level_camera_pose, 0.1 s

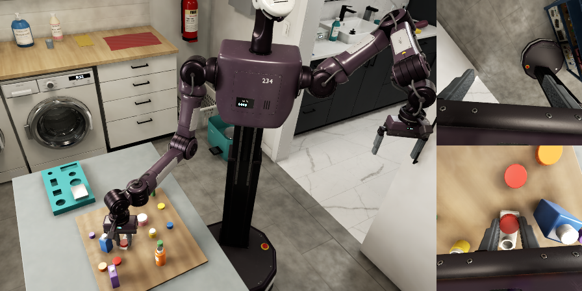R -288 1050 787, 0 100 0, -100 0 -4, 30. L 593 634 850, 0 100 0, -99 0 11, 110. Base. Camera 1085, 3 60 80, 100 -5 0
R428763447500600500400500496030 L648659463500600500401500511110 B500500500

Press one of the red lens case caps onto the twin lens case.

R428763447500600499400500496045
